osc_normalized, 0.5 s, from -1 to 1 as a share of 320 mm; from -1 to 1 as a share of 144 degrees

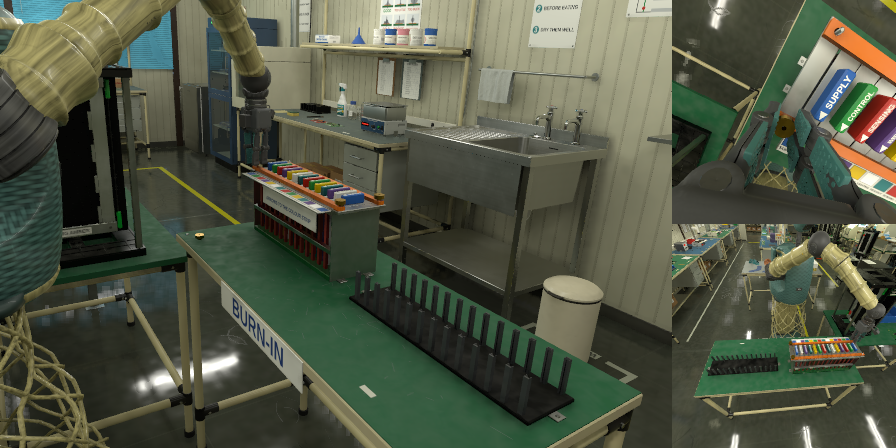R 804 208 220, 0 0 -100, 4 -100 0, 21. Base. Camera -84 -1080 538, 65 69 -32, 73 -68 4

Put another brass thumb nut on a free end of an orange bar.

[0.000, 0.000, 0.000, 0.000, 0.000, -0.332, 1.00, 0.000, 0.000, 0.000]
